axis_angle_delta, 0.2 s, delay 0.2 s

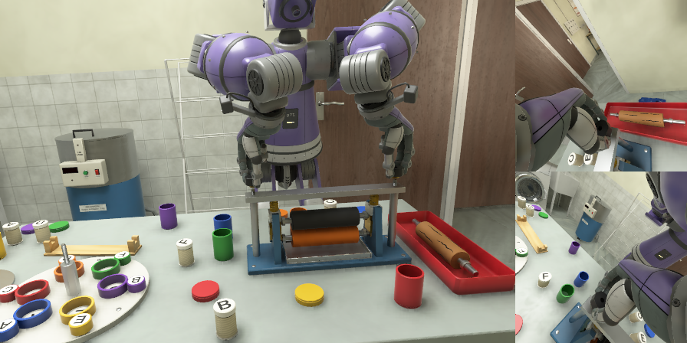R 533 -151 988, 0 0 -100, -97 -26 0, 26, tips 14 26 124, 24 66 125, 7 68 125, -10 43 56. L 534 142 988, 0 0 -100, 64 -76 0, 25, tips 14 -27 124, 24 -67 125, 6 -67 125, -10 -43 55. Base. Camera 1190 -167 1190, -96 4 -28, 6 100 -5

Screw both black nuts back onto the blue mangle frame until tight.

right position: 0.1 -0.1 -0.8; rotation: 0.43 0.90 0.05 0.5; gripper: 1.1; thumb: 0.2 1.6 -0.4; index: -0.1 -0.9 -0.3; middle: 0.0 -0.7 -0.2; ring: 0.0 0.0 0.0
left position: 0.1 0.0 -0.8; rotation: -0.24 0.79 -0.57 0.9; gripper: 1.1; thumb: 0.1 -1.7 -0.5; index: -0.1 0.7 -0.2; middle: 0.0 0.8 -0.3; ring: 0.0 0.0 0.0
base: 0.0 0.0 0.0
